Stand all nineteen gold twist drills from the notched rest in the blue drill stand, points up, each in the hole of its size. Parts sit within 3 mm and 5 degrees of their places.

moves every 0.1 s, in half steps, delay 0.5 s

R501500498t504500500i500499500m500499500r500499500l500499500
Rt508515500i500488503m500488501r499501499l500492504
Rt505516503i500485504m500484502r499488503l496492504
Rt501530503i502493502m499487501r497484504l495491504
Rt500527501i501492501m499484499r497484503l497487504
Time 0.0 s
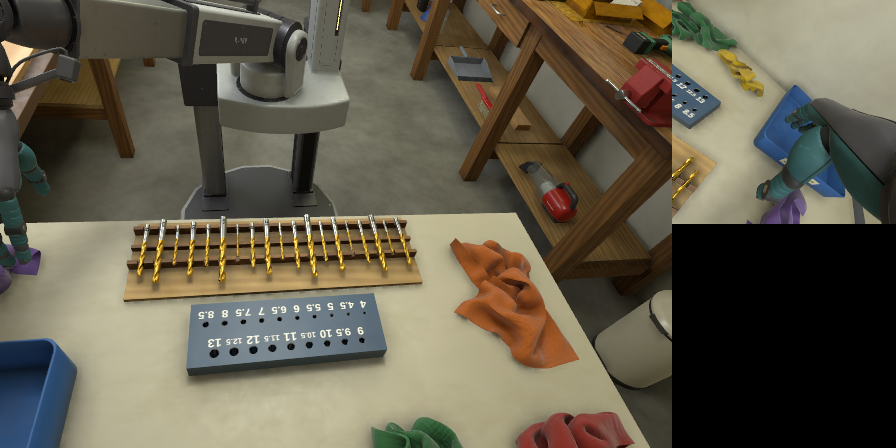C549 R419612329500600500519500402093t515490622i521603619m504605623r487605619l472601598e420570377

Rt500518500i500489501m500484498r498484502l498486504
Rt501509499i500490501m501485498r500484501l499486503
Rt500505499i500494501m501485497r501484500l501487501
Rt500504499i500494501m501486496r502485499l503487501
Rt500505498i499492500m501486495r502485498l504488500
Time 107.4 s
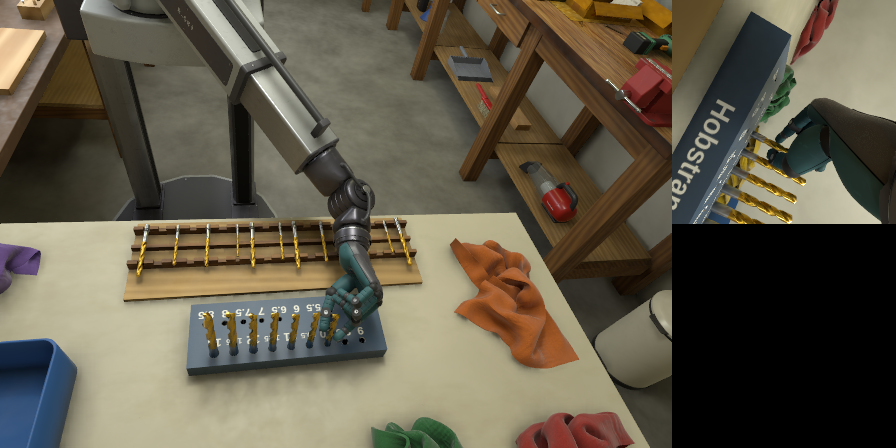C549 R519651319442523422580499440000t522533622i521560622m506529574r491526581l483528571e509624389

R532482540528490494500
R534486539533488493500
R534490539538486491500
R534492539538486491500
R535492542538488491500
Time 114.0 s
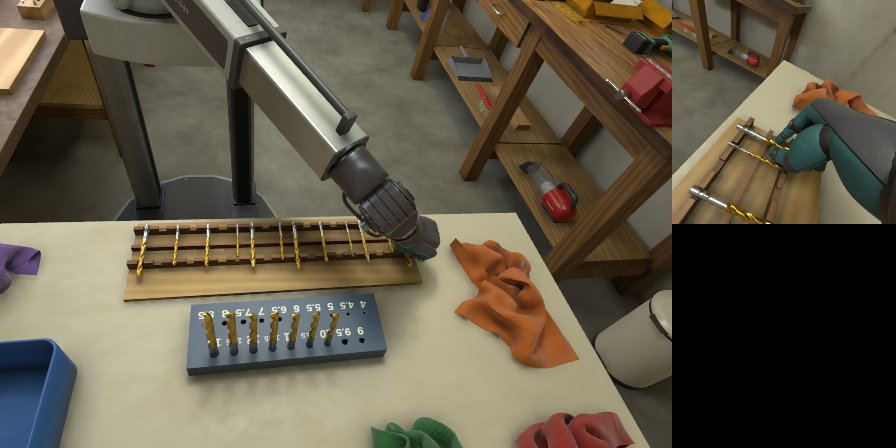C549 R558664374492596527599504515000t521538623i521558622m506529574r491526581l483528571e518608370

R498482499
hold
R499498497
hold
R499498497
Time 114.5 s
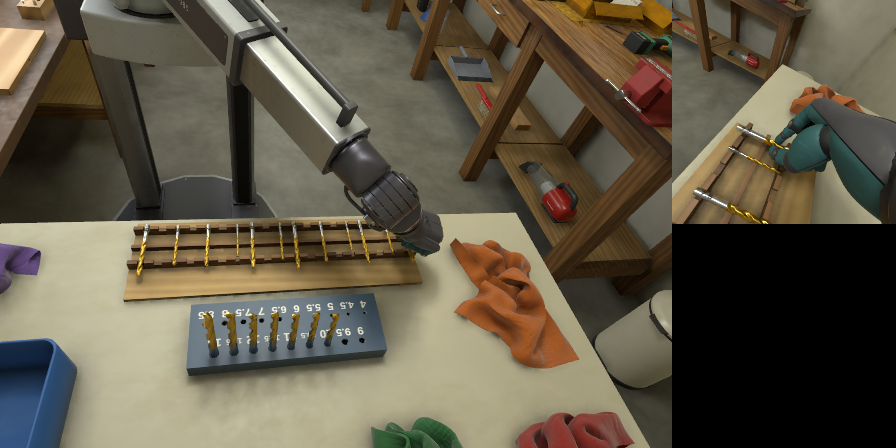C549 R558659374492596527599504515000t521538623i521558622m506529574r491526581l483528571e518604370

R498492495491504501500
R497486490481508504500
R496482477474510507500
R495480464469512507500
R489478455467512509500
R485478451465512508500
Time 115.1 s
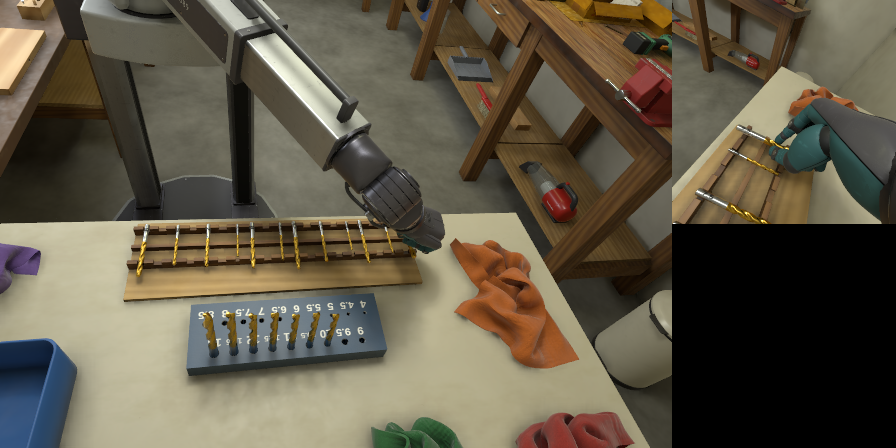C549 R558657374492596527599504515000t521538623i521558622m506529574r491526581l483528571e518602370

R482482452465514508500
R479482453465514508500
R477482453465514508500
R475484454465512508500
R472486455465512508500
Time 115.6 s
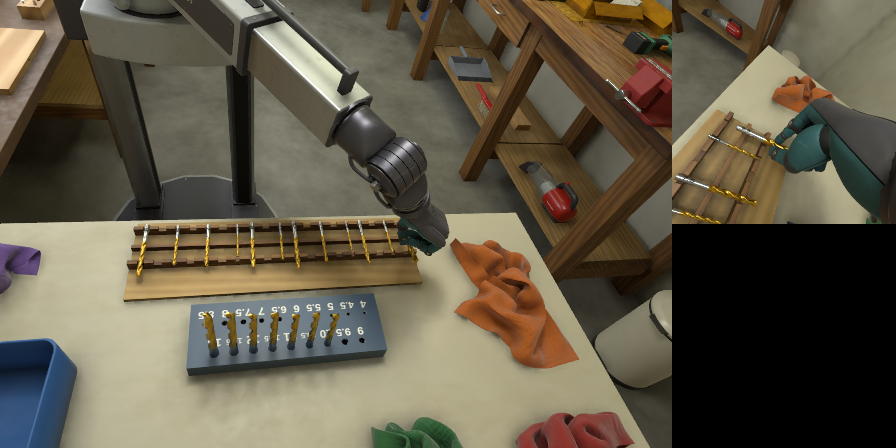C549 R556652365487599502599513503000t521538623i521558622m506529574r491526581l483528571e518595376

R470486454464514510500
R469486454464514510500
R470488456465514508500
R467488457465514508500
R466490459464514510500
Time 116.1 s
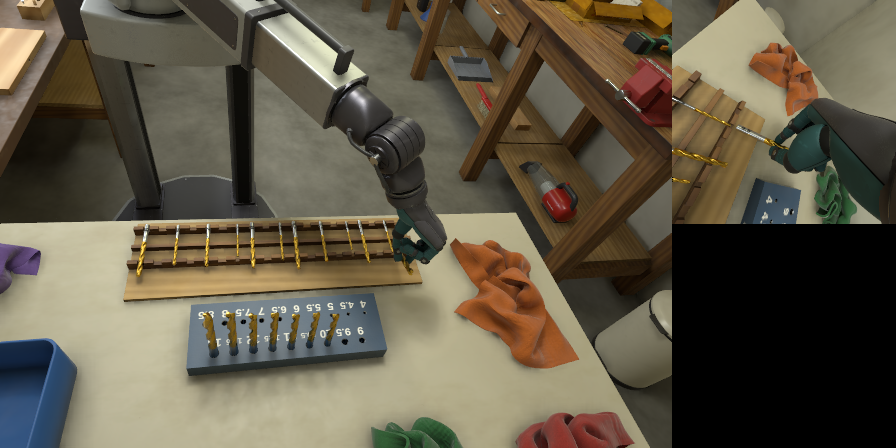C549 R550648352479594474597518486000t521538623i521558622m506529574r491526581l483528571e516590382

R465490457464512510500
R467490457464512510500
R465492458464514510500
R465494458465514508500
R465494458465514508500
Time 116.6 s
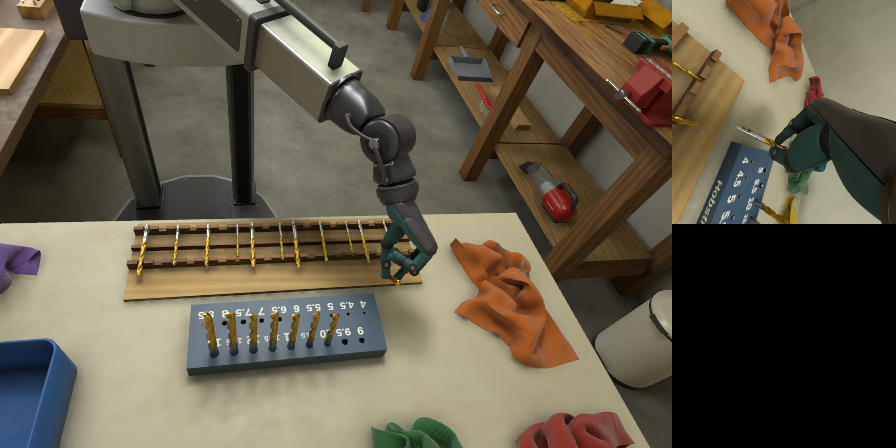C549 R542644340468580450593518469000t521538623i521558622m506529574r491526581l483528571e514591387

R464498460464514510500
R471500465464514510500
R477504472467512509500
R486506480470510506500
R492508488477508504500
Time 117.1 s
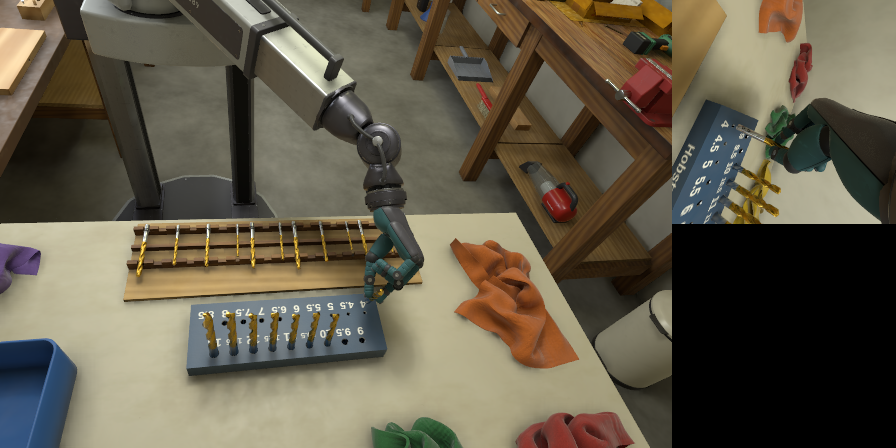C549 R534641329456559433588513453000t521538623i521558622m506529574r491526581l483528571e513597389

R496504494488506504500
hold
hold
R495502496498500499500
R494506493
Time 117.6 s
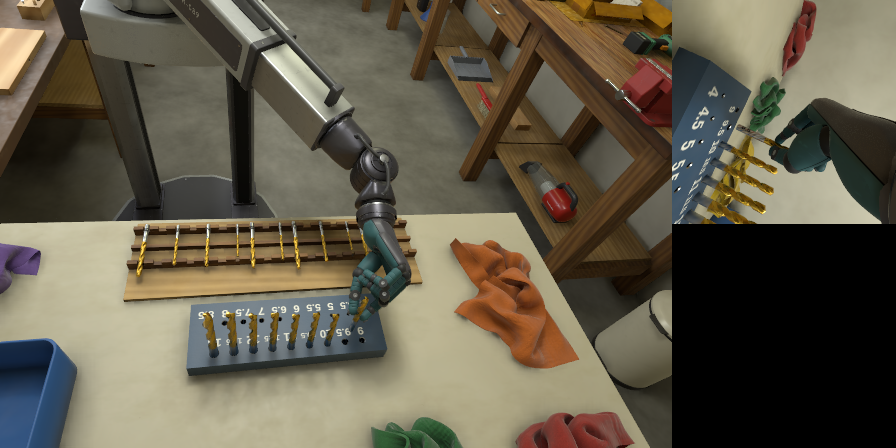C549 R528640321445535424582503442000t521538623i521558622m506529574r491526581l483528571e514609390

R493512491496500500500
R493516491
R494518493497500501500
R497516497
R498510499
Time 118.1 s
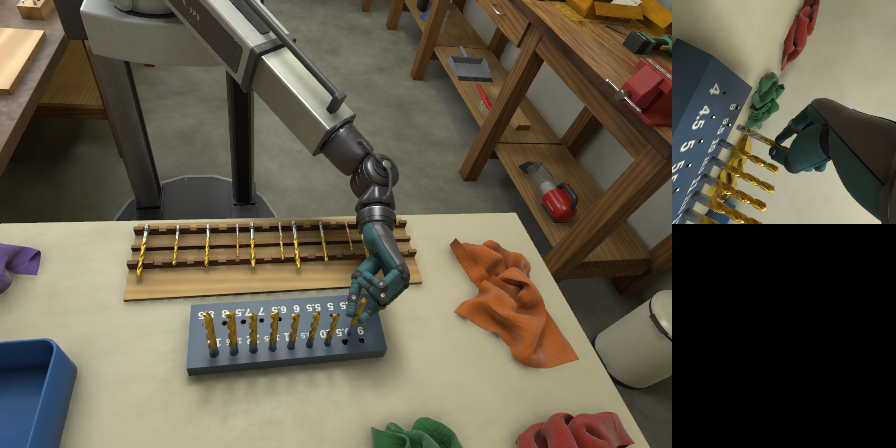C549 R527641321443531424580501441000t521538623i521558622m506529574r491526581l483528571e515612390

R498506499
hold
hold
hold
R498506499
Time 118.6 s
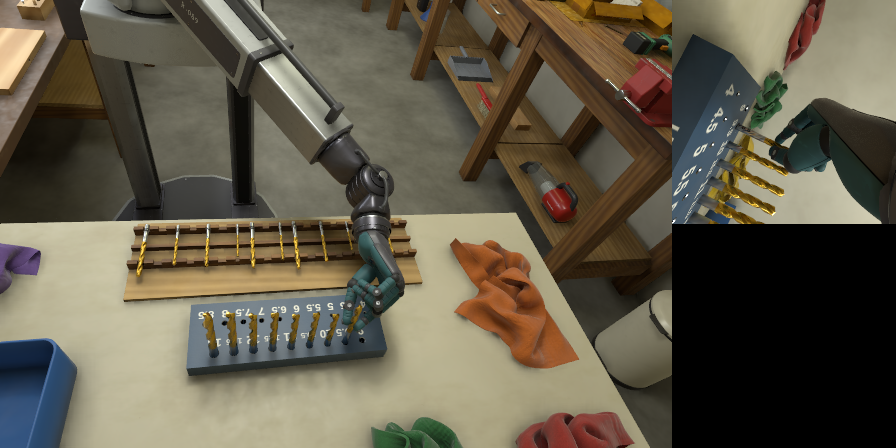C549 R526645320443529423580501441000t521538623i521558622m506529574r491526581l483528571e514617389

R498514499
R499520497
R499520497
R499516497
R498510499
R498506499
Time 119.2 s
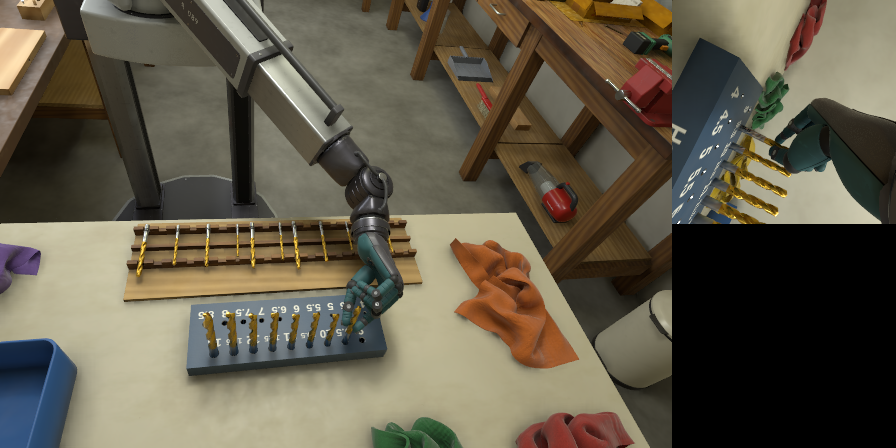C549 R526646320443529423580501441000t521538623i521558622m506529574r491526581l483528571e514618389

hold
hold
hold
Rt503491500i500502501
Rt506486499i500503501
